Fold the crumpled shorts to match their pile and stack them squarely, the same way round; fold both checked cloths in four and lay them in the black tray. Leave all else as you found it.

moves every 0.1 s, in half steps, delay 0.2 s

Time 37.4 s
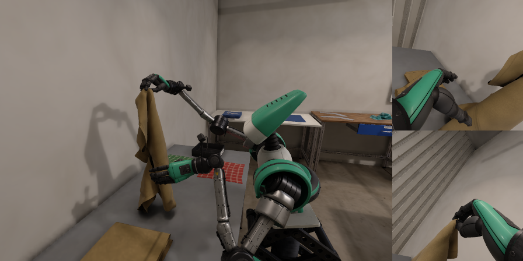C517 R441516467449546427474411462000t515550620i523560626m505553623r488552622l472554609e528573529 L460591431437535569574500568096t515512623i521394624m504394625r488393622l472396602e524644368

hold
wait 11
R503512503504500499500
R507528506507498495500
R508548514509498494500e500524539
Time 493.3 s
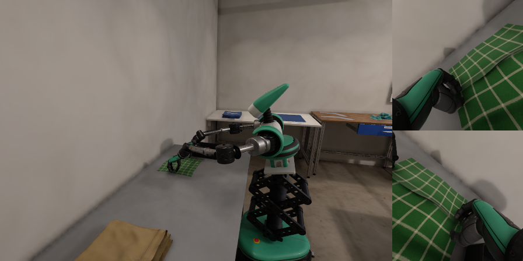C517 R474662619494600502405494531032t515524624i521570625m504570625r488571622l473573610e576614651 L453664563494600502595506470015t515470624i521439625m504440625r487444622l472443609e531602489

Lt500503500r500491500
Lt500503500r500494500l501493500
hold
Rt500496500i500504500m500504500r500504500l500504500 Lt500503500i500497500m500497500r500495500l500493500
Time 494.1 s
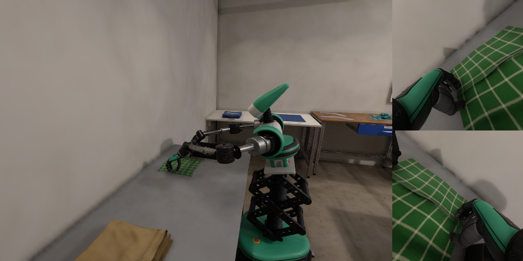C517 R474661619494600502405494531043t515518624i521576625m504576626r488577622l473579610e576614651 L453662564494600502595506470035t515478624i521428625m504428625r487427621l472425610e532601489

R498502501499500498500 L498500501499500498500
R498500501499500498500 L499500503
R498500501499502498500 L501498502499500498500
R497500499499502498500 L500500500
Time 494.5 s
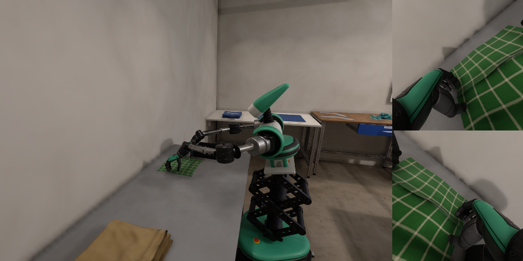C517 R473662619496600501405496531051t515514624i521580625m504580626r488580622l473583610e575613650 L453662564496600501595504470045t515483624i521423625m504423625r487423621l473421610e531601490

L498500501499500498500
R498500501499500498500 L498500501499500496500
R498500501499502496500
R498500501
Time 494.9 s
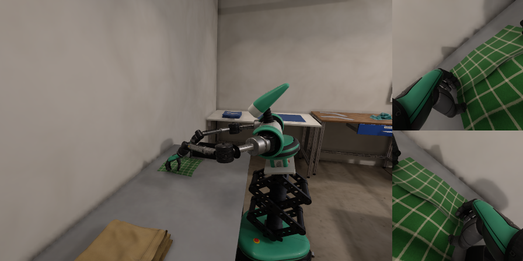C517 R473662619497600501405497532051t515514624i521580625m504580626r488580622l473583610e575613648 L453662564497600501595503470045t515483624i521423625m504423625r487423621l473421610e531601491

hold
R500498500
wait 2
R500502500 L501502504
R500506500 L503504507500502500500
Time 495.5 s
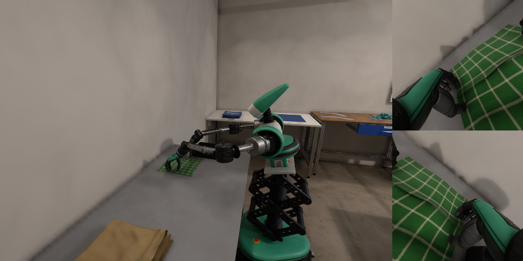C517 R473662619499600500406499533051t515514624i521580625m504580626r488580622l473583610e574613647 L453662564498600501595502470045t515483624i521423625m504423625r487423621l473421610e531601491

R502508499 L504506509
R502506499 L501506508
R500502500
L501500502
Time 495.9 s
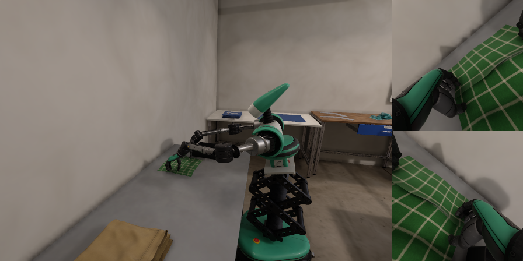C517 R473663619499600500406499533051t515514624i521580625m504580626r488580622l473583610e574613647 L453663566498600500595502469045t515483624i521423625m504423625r487423621l473421610e530601492

hold
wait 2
R500502500 L502502499
R500506500 L502504499
R502508499 L500508500
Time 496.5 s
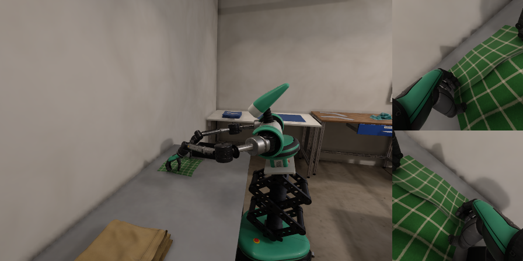C517 R472663619499600500406499533051t515514624i521580625m504580626r488580622l473583610e574614647 L453663566498600501595502469045t515483624i521423625m504423625r487423621l473421610e530602492

R502508499 L500510500
R501510502 L500510500
R500510500 L502512499
L500512500
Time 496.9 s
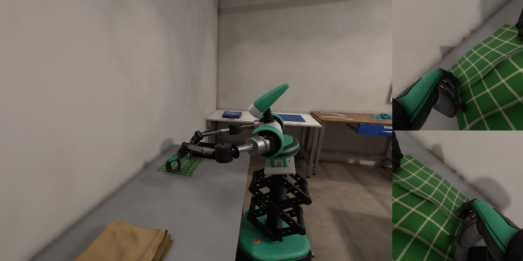C517 R472664619498600500406498533051t515514624i521580625m504580625r488580622l473583610e574614647 L453665566498600501595502469045t515483624i521423625m504423625r487423621l473421610e530602493

R500512500 L500512500499500498500t501501500
Rt501500501
L499512498
Rm500499500 Lt501502501
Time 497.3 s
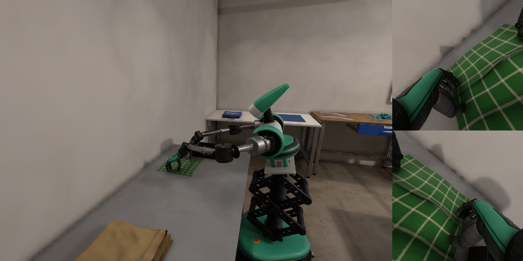C517 R472664619498600500406498533051t515514624i521580625m504580625r488580622l473583610e574614646 L453665566499600501595501469044t514482624i521423625m504423625r487423621l473421610e530602493

hold
Rt501499500 Lt501503501
hold
hold
Rt501498500
R500510500 L500512500499500498500t502504500
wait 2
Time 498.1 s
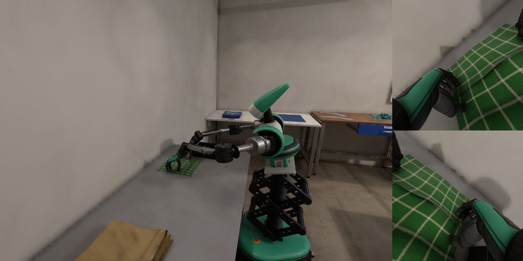C517 R473664619499600500406499533050t515514624i521580625m504580625r488580622l473583610e574614646 L453665566499600501595501469044t515482624i521423625m504423625r487423621l473421610e530602493

L500512500t502503501
hold
Lt501498500i500501500r500504500l500503500
Lt500493499i500503500m500501500r500505500l500505500
hold
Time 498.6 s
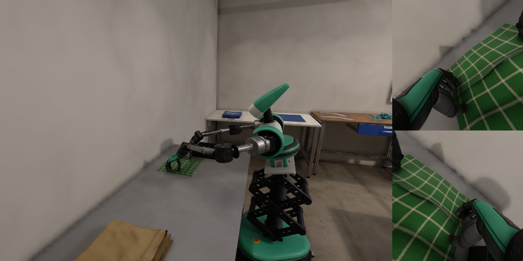C517 R473664619499600500406499533050t515514624i521580625m504580625r488580622l473583610e574614646 L453665566500600501595500469045t515484624i521423625m504423625r487423621l473421610e530602493

R498510501501500497500m500500501 Lt500495500
Rt501498501 L499512498499500498500t500498500m500501500r500502500l500502500
R500512500t501498501 Ll500502500
Lm500501500r500502500
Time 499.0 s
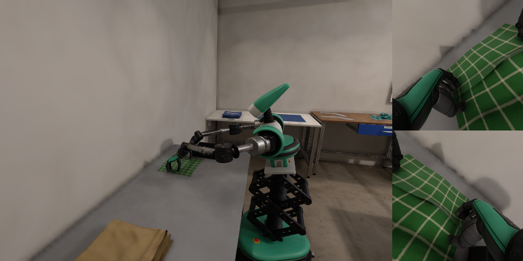C517 R472664619499600501406499533051t515514624i521580625m504579625r488580622l473583610e574614646 L453665566500600501595500469039t515479624i521426625m504424625r487428621l473426610e530602493

Lt500501500
Rt501498500m500501500 Lm500501501l500501500
hold
Li500499501
hold
Li500499500
R498512501499500498500 Lr500501500l500501500
Lm500501500
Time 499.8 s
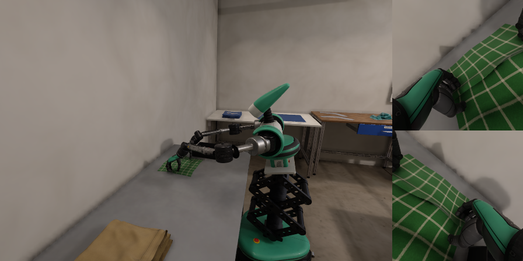C517 R473664619499600501406499533051t515514625i521580625m504580625r488580622l473583610e574614646 L453665566500600501595501469039t515480624i521426625m504425625r487430621l473428610e530602493

hold
Rt500498499 L499514498
Rm499502501
R500510500 Li500500501
Rt500501500
